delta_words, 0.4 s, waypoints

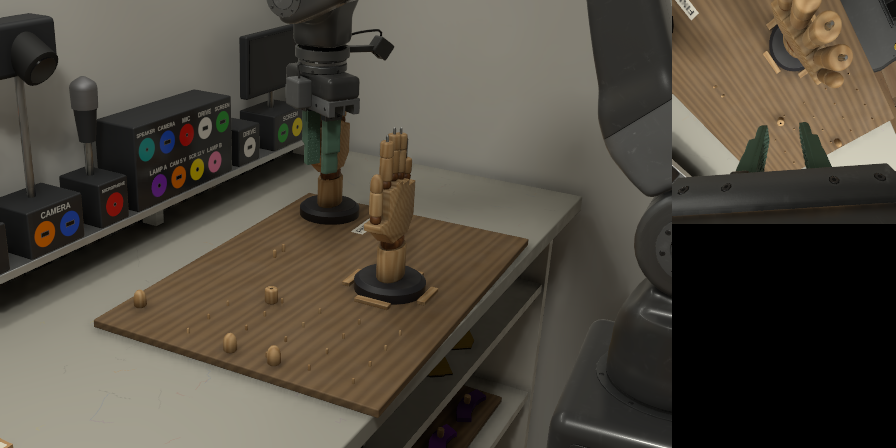R -11 371 1144, 0 100 0, 53 0 -85, 34. Base. Camera 585, 1 38 93, 100 -3 0

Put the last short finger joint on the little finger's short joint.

R left 57 down 106 near 22 cw 27 B500500500
